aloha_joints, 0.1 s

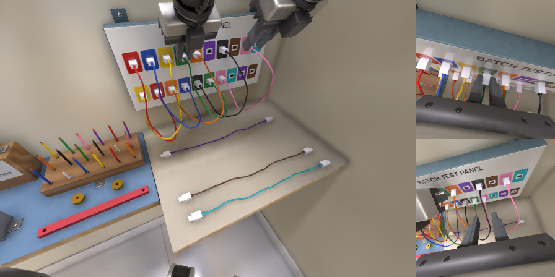R joints 120 31 -97 96 94 -60 34, 531 -28 291, 54 39 -74, 58 -82 -1, 26. L joints 131 20 -117 91 -90 84 -82, 540 138 255, 52 34 -79, 55 -84 0, 15. Torso joints 372. Base. Head 9 46. Camera 119 12 397, 69 11 -71, 15 -99 0
[2.282, 0.343, -2.049, 1.596, -1.570, 1.459, -1.438, 0.13, 2.097, 0.545, -1.694, 1.677, 1.647, -1.043, 0.602, 0.23, 0.372, 0.000, 0.000, 0.000, 0.153, 0.796]

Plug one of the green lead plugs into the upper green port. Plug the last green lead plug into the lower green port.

[2.265, 0.350, -2.060, 1.556, -1.589, 1.442, -1.475, 0.00, 2.094, 0.540, -1.695, 1.670, 1.648, -1.042, 0.598, 0.23, 0.372, 0.000, 0.000, 0.000, 0.151, 0.793]
